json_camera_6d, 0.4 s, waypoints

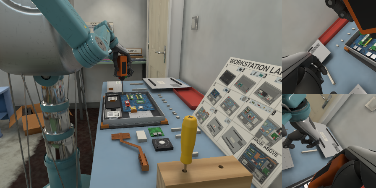R -102 -139 1020, 1 94 33, 77 -22 60, 36, tips 15 20 124, 21 70 125, 4 71 125. L -108 -99 1176, 0 96 30, -100 2 -7, 28, tips 16 -17 107, 16 -77 107, 6 -44 74. Base. Camera 348, 0 -95 -30
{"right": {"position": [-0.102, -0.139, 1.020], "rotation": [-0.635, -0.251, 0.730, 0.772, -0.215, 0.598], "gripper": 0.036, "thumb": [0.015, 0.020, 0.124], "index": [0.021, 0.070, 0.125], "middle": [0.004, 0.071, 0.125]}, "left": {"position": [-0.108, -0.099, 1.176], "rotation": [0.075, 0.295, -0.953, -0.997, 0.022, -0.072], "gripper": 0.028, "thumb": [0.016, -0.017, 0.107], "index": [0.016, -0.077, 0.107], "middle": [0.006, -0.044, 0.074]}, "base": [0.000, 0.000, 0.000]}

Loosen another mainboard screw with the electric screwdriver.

{"right": {"position": [-0.102, -0.137, 1.020], "rotation": [-0.634, -0.246, 0.733, 0.773, -0.211, 0.598], "gripper": 0.021, "thumb": [0.018, 0.049, 0.116], "index": [0.020, 0.051, 0.119], "middle": [0.004, 0.061, 0.122]}, "left": {"position": [-0.108, -0.099, 1.176], "rotation": [0.076, 0.294, -0.953, -0.997, 0.022, -0.072], "gripper": 0.028, "thumb": [0.016, -0.017, 0.107], "index": [0.016, -0.076, 0.108], "middle": [0.006, -0.044, 0.074]}, "base": [0.000, 0.000, 0.000]}
